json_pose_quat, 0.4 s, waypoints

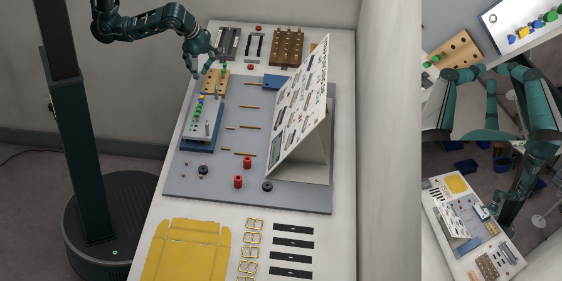R 308 -144 139, 0 -1 -100, -100 -1 0, 22, tips 0 -20 152, 17 10 152, -16 10 152. Base. Camera -193 -1729 1358, 24 70 -68, 94 -34 -2
{"arm": {"position": [0.308, -0.144, 0.139], "rotation": [0.002, 0.712, -0.702, 0.003], "gripper": 0.022, "thumb": [0.000, -0.020, 0.152], "index": [0.017, 0.010, 0.152], "middle": [-0.016, 0.010, 0.152]}, "base": [0.000, 0.000, 0.000]}

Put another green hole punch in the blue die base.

{"arm": {"position": [0.424, -0.076, 0.121], "rotation": [-0.002, 0.712, -0.702, 0.003], "thumb": [0.000, -0.019, 0.153], "middle": [-0.016, 0.009, 0.152]}}
